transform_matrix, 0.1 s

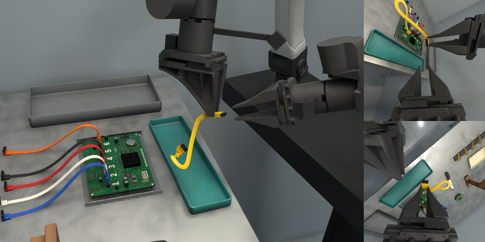R 394 -97 170, 18 23 -96, 75 60 28, 13. L 333 -104 143, 66 -65 -37, 4 -46 89, 19. Camera 705 410 548, -37 -74 -56, -90 43 3
right matrix: -0.634 0.753 0.176 0.394 0.771 0.595 0.227 -0.097 0.066 0.280 -0.958 0.170; gripper: 0.013
left matrix: 0.748 0.038 0.663 0.333 0.601 -0.463 -0.652 -0.104 0.282 0.885 -0.369 0.143; gripper: 0.019

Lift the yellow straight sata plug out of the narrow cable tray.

right matrix: -0.634 0.753 0.176 0.394 0.770 0.596 0.227 -0.097 0.066 0.280 -0.958 0.170; gripper: 0.008
left matrix: 0.759 0.026 0.651 0.341 0.588 -0.458 -0.667 -0.088 0.280 0.889 -0.363 0.156
